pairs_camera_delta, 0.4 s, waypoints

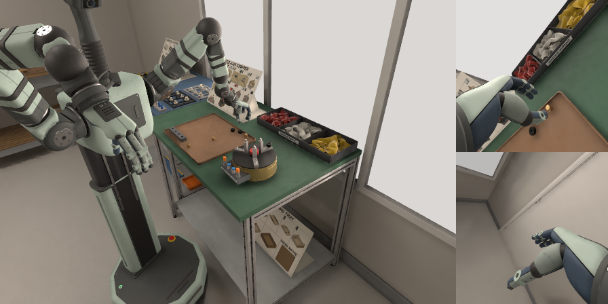R -192 10 571, 7 84 54, 81 27 -53, 81, tips 13 -10 103, 18 89 104, 3 89 105, -11 90 102. L 75 -158 1400, 8 84 54, -81 37 -45, 36, tips 13 -15 104, 20 -64 105, 5 -64 105, -9 -34 55. Base. Camera 762, -7 -84 -54

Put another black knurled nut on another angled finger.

R: position x=+0 y=+0 z=+0 | L: position x=-23 y=-5 z=+52 rotation rx=-2.4 ry=-27.1 rz=-17.3 thumb thumb_x=+0 thumb_y=+0 thumb_z=+0 index index_x=+0 index_y=+0 index_z=+0 middle middle_x=+0 middle_y=+0 middle_z=+0 ring ring_x=+0 ring_y=+0 ring_z=-1 | base forward=+0 left=+0 turn_left=+0.0
